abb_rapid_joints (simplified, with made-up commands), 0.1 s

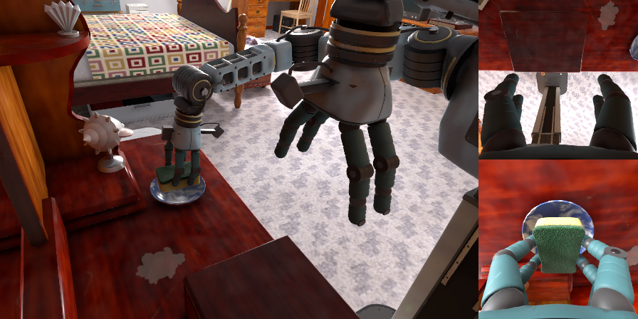R joints 66 72 -74 81 -99 72 105, 519 -471 63, 18 -1 -98, 8 100 0, 49, tips 19 -32 132, 19 34 131, -19 33 132, -19 -33 132. L joints 111 -5 -87 59 -72 101 -23, 468 -82 308, 0 0 -100, 0 -100 0, 112, tips 19 66 131, 19 -66 131, -19 -66 131, -19 66 131. Torso joints 712. Camera 714 124 519, -43 -71 -55, -87 48 6
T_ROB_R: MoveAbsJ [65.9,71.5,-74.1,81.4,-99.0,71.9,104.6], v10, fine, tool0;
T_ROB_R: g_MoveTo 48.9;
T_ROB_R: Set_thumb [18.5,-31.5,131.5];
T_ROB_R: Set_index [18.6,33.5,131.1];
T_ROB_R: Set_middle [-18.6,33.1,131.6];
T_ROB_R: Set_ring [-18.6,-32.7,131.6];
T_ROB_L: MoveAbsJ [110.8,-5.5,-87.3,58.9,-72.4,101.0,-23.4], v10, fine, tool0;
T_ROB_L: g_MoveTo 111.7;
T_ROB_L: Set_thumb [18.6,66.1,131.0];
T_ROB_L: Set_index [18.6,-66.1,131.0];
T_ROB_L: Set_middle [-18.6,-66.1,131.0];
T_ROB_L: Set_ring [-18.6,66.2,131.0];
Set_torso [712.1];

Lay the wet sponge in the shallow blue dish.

T_ROB_R: MoveAbsJ [64.3,70.8,-74.8,80.2,-99.3,69.6,104.2], v80, fine, tool0;
T_ROB_R: g_MoveTo 33.6;
T_ROB_R: Set_thumb [18.6,-28.0,130.5];
T_ROB_R: Set_index [18.6,29.0,131.4];
T_ROB_R: Set_middle [-18.6,27.9,130.4];
T_ROB_R: Set_ring [-18.6,-28.0,130.5];
